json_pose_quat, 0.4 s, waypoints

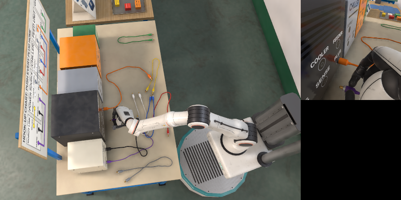R 708 -408 50, 45 -10 -89, -20 -98 0, 1, tips 24 50 155, 26 80 157, 9 64 89, -14 60 79, -31 59 73. Base. Camera 693 146 1683, -15 -35 -93, -94 33 3
{"arm": {"position": [0.708, -0.408, 0.050], "rotation": [0.025, 0.966, -0.099, 0.238], "gripper": 0.001, "thumb": [0.024, 0.050, 0.155], "index": [0.026, 0.080, 0.157], "middle": [0.009, 0.064, 0.089], "ring": [-0.014, 0.060, 0.079], "little": [-0.031, 0.059, 0.073]}, "base": [0.000, 0.000, 0.000]}

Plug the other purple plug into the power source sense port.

{"arm": {"position": [0.712, -0.410, 0.049], "rotation": [0.030, 0.966, -0.101, 0.238], "gripper": 0.000, "thumb": [0.026, 0.066, 0.147], "index": [0.029, 0.064, 0.148], "ring": [-0.015, 0.060, 0.079], "little": [-0.030, 0.059, 0.073]}}
